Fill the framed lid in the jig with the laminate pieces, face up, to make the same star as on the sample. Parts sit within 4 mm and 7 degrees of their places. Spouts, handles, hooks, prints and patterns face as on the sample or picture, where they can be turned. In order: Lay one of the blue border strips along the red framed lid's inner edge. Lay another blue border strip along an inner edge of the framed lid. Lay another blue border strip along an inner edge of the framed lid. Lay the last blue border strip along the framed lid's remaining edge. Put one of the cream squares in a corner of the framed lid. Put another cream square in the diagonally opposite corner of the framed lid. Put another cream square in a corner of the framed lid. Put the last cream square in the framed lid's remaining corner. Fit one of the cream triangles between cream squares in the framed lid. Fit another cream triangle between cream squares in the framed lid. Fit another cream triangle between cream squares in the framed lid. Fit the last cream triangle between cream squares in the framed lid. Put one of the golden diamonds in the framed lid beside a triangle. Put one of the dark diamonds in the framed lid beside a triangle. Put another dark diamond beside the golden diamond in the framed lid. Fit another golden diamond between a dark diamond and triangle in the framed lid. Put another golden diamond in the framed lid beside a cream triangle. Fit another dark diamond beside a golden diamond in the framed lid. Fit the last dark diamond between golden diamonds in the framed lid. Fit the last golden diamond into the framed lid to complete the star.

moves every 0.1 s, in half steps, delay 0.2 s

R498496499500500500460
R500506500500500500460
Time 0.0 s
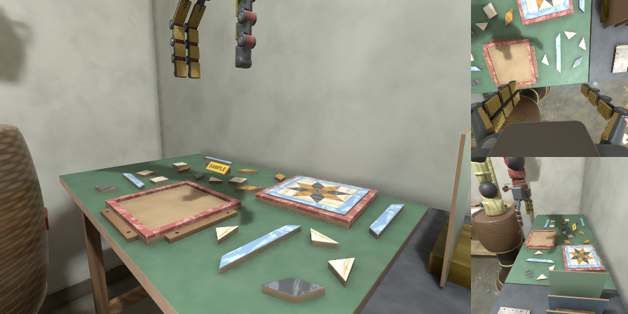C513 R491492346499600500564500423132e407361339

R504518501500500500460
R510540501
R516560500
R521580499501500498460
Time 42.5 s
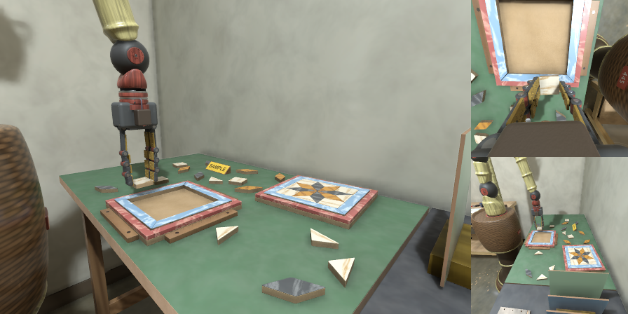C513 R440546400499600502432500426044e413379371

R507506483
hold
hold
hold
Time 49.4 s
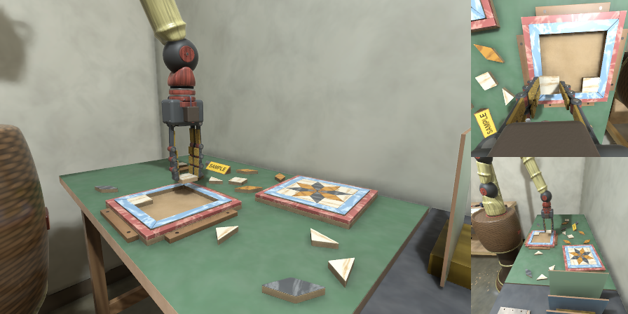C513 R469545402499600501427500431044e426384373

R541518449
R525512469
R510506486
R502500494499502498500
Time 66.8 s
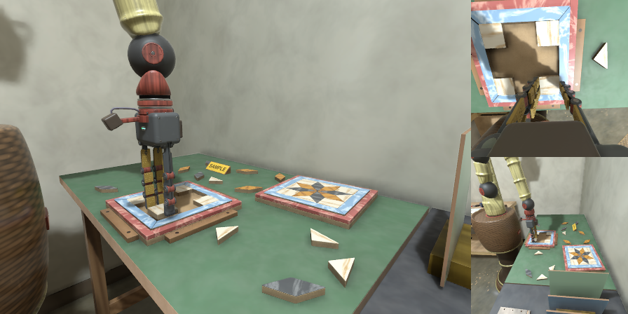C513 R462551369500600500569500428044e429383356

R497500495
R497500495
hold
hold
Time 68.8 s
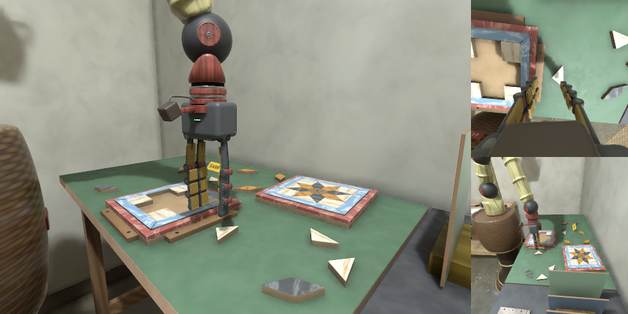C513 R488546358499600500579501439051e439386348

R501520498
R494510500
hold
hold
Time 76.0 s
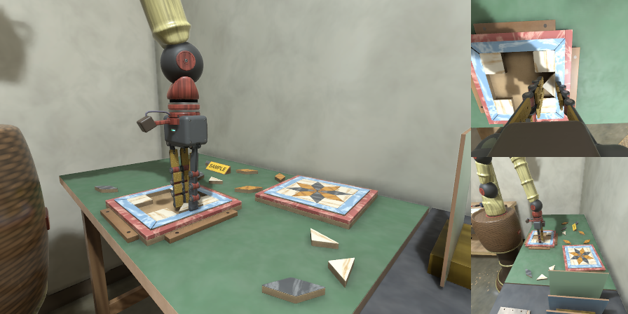C513 R474552376499600500569500428027e435387361

hold
R499498498501500498514
hold
R500498500500500500500
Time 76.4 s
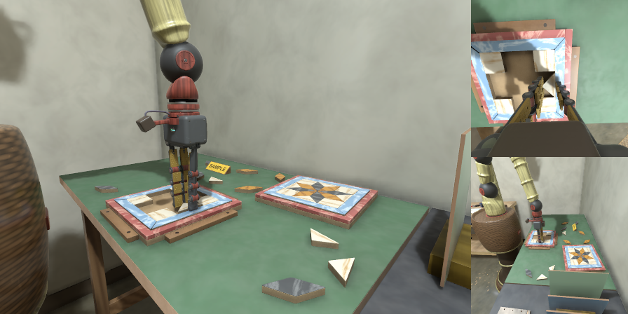C513 R473552376499600500569500428027e436387361

R500496500
hold
hold
R499494498
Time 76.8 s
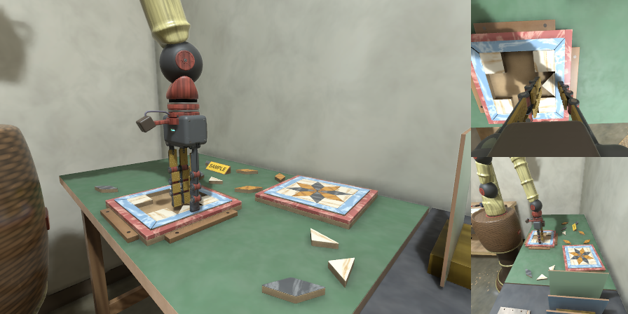C513 R474552376500600500569500428041e435387361

R499486498
R505476495
R516466486500498500500
R537464471500496500500
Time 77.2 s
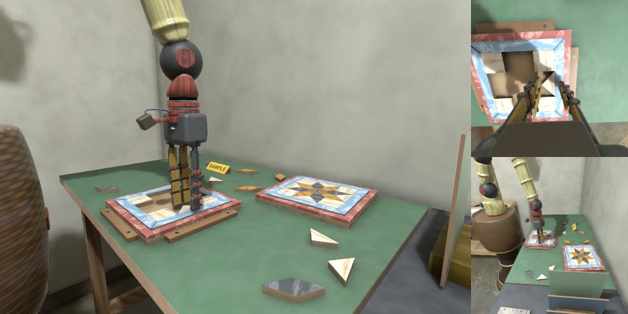C513 R474551376500600500569500428041e435386360

R559468456500494500500
R577476444500494500500
R590488435500492500500
R597494431500492500500
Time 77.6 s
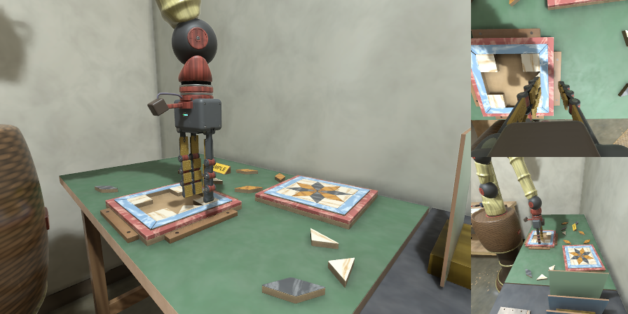C513 R484544369500600500572500430041e435383355

R597496431498492499500
R597496431499490498500
R595498430499490498500
R595506430499492498500
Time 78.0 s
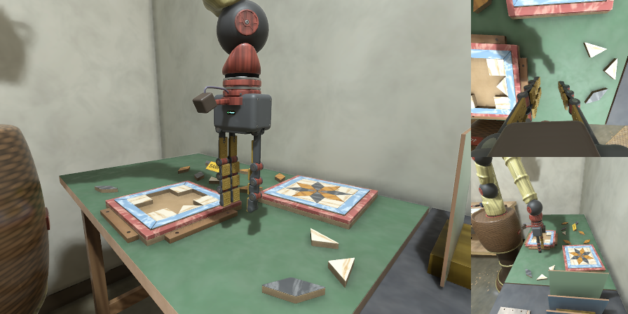C513 R505543354498600500576501435041e444388346

R595518432499492498500
R589530437499492498500
R579536445499492498500
R559534458499494498500
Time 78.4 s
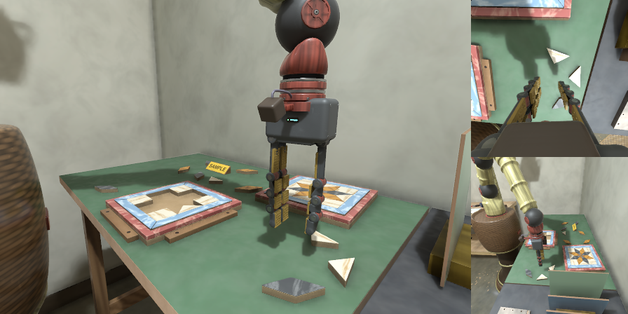C513 R523546341499600501579502439041e455397338

R536526472
R518514486497498497500
R505504497
hold
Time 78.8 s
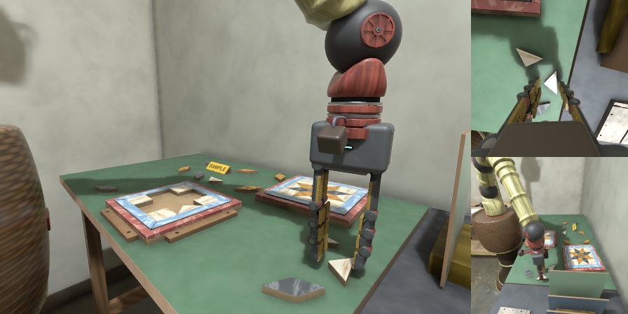C513 R538554331499600501582501443041e465408333

hold
hold
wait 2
R498494501
hold
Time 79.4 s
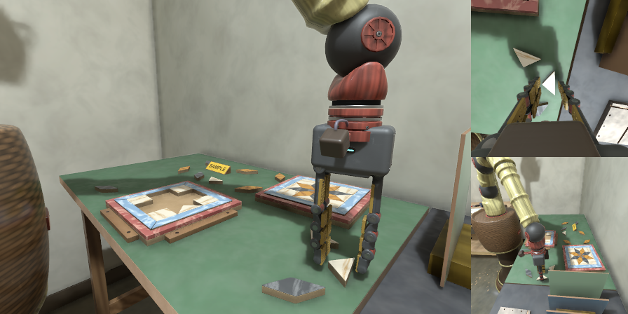C513 R538554331499600499582500443041e465409333

hold
hold
R498506501500500500482
R498514501
R496510501
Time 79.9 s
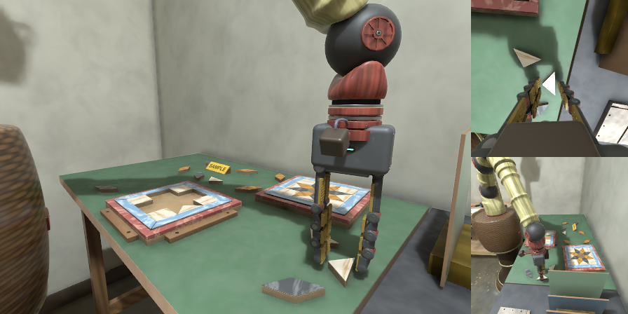C513 R538554331499600499582500443041e465409333

hold
hold
hold
hold
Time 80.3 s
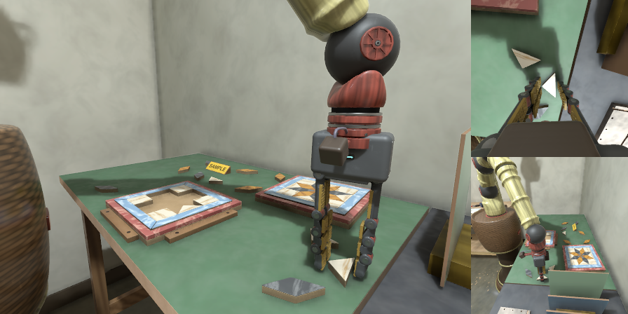C513 R538557331499600499582500443034e466411333

hold
hold
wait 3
R498486499
R496474501
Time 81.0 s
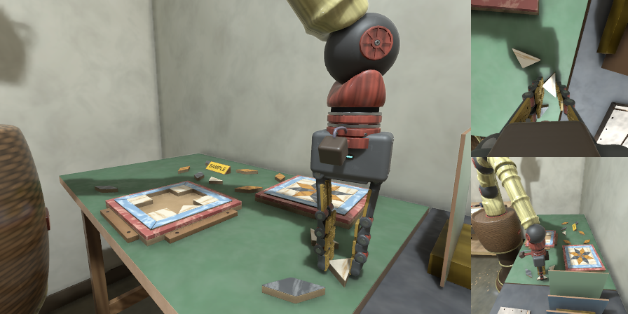C513 R538556331499600499582500443027e466410333

R484456506500508500500
R469448516500518500500
R447448527500528500500
R426458538502540501500
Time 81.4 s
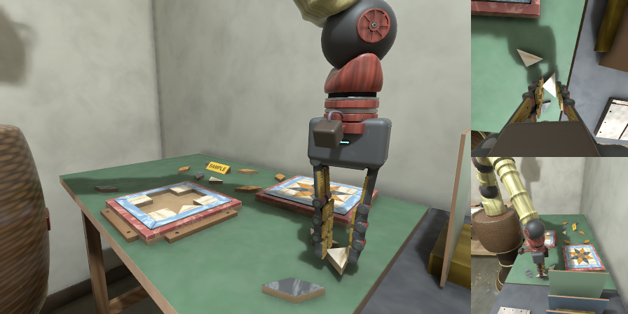C513 R537552331499600499581500441027e464407333

R411474547502550501500
R402488550501556502500
R397496551501558502500
R399496554501558502500
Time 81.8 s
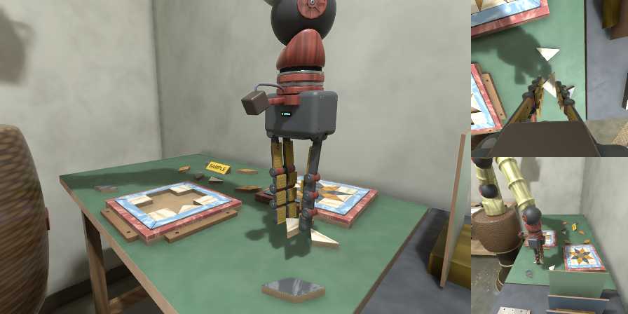C513 R520544340500600500557500418027e453395337

R399496554499558502500
R397498551500558500500
R397498551502558501500
R397496551502558501500
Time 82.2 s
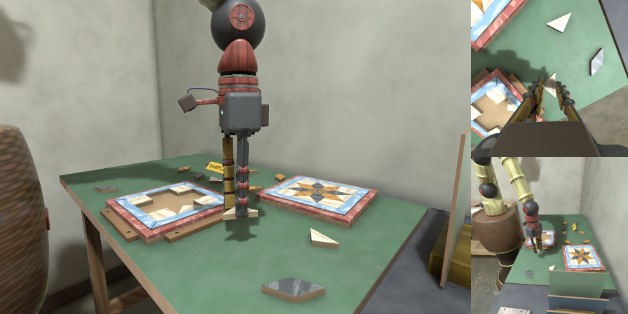C513 R498543352500600499516499401027e443387344

R399498554501558502500
R399500554501558502500
R397506553501558502500
R399512552504556501500
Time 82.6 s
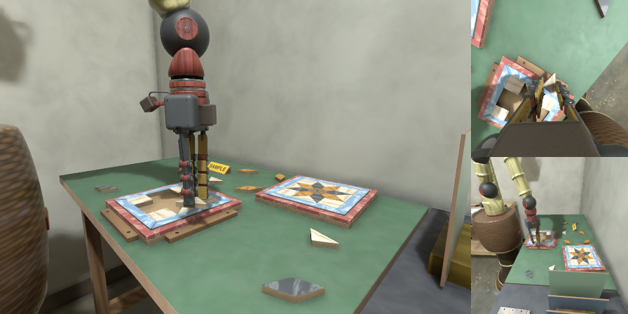C513 R477544363500600499473499404027e432381350

R411518547504550501500
R428520539502544501500
R448518525501532502500
R469512516502518501500
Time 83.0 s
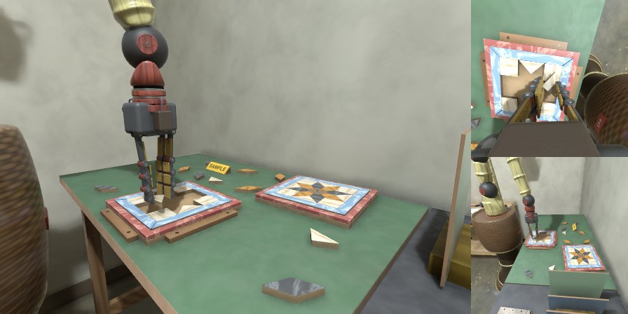C513 R457547374500600500438500421027e424379358

R486504507502508501500
hold
hold
hold
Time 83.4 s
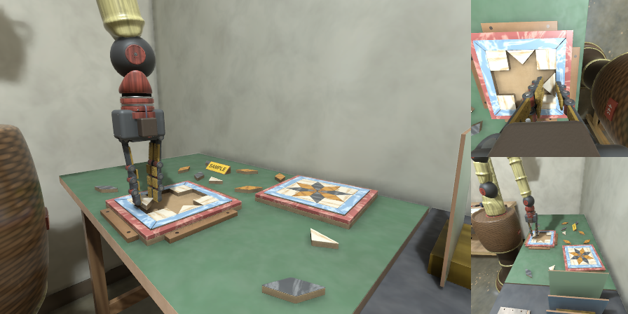C513 R450549377500600500429500430027e423381362

hold
hold
R501498498
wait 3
R499500498500502500500
R501504498
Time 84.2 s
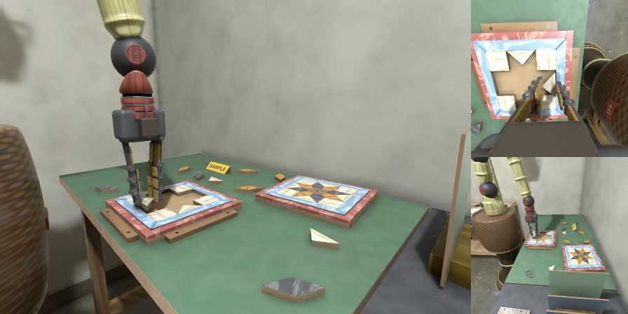C513 R451550377500600500429500430027e423381362

R501506498500502500500
R501506498
R499506498
R497504495
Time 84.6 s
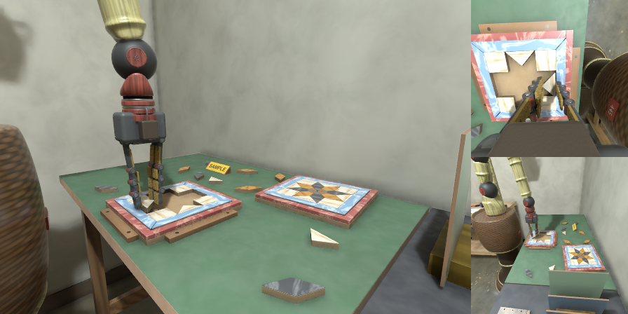C513 R451551377500600500428500431027e424382362

R495502495
hold
hold
hold
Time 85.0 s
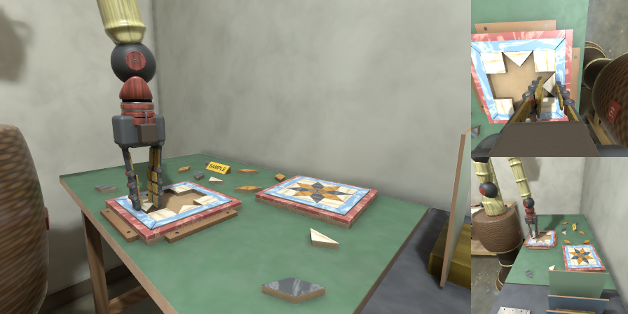C513 R451552377500600500428500431027e425383363

R499498498500500500518
hold
hold
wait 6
R500498500
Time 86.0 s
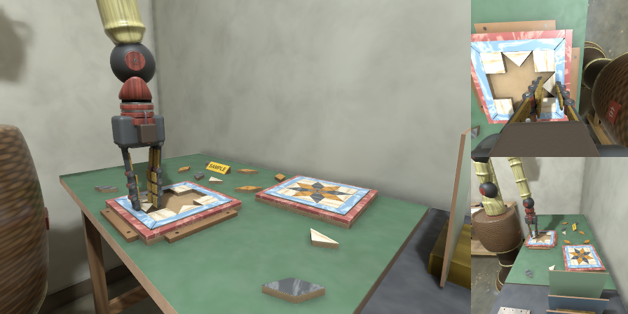C513 R450552376500600500428500431027e425383363

hold
hold
R499494498
R499486498
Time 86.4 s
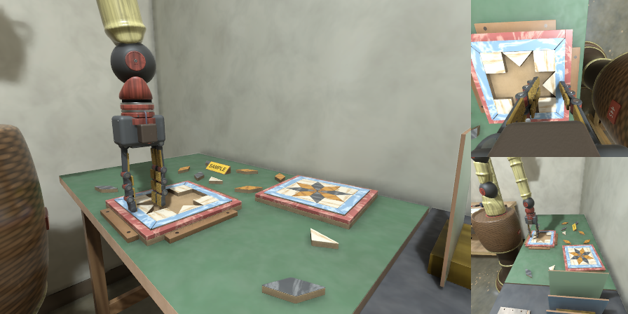C513 R451552377500600500428500431045e425383363

R502476507
R509468521
R522466543500502500500
R534468567
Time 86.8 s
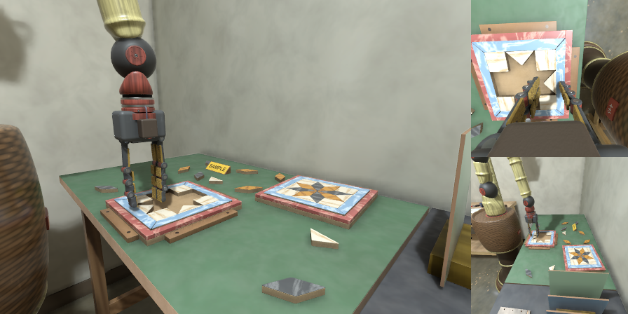C513 R451549378500600500428500431045e423381362

R545476589500502500500
R549486602502502501500
R553494610502504501500
R553498610
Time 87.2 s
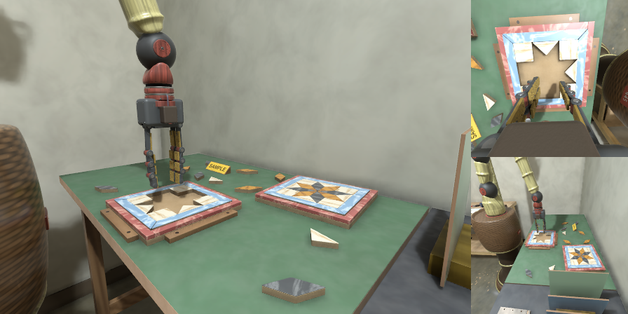C513 R459544394500600500427500432045e422380367

R553506610502502501500
R553516610502504499500
R552528601
R545536587502502499500
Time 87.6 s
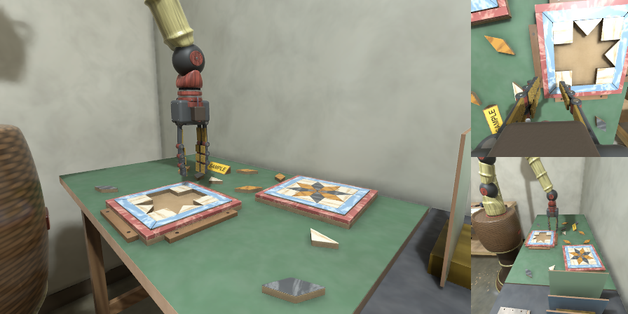C513 R471545418499600499425499433045e427386379

R534534567
R522526541
R511514520504502499500
R505504505
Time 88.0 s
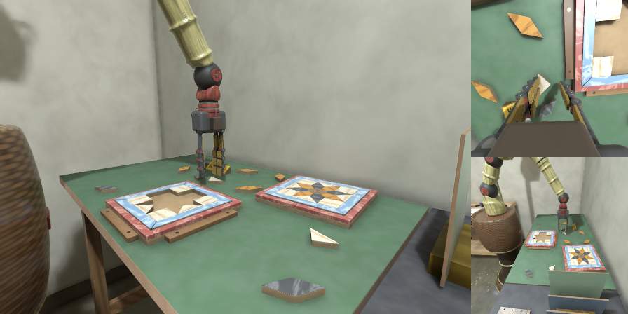C513 R480553436499600499424499434045e434398392

hold
hold
hold
hold
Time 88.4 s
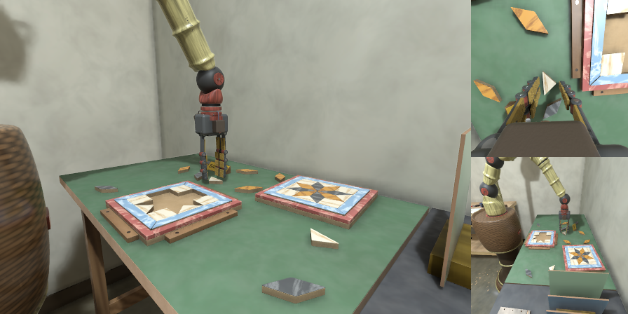C513 R481554438500600500424500435045e435401393

R499508498500500500482
R499514496
R499510496
hold
R499496498
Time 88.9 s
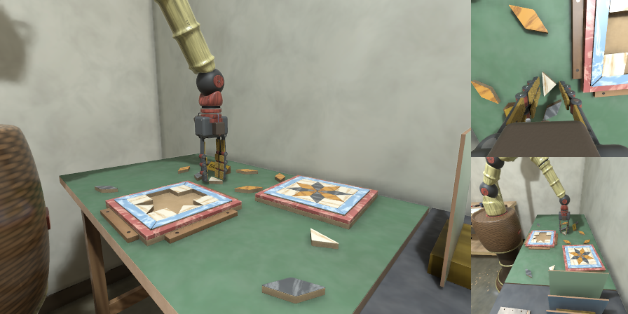C513 R481556438500600500424500435045e436402394

hold
hold
hold
hold
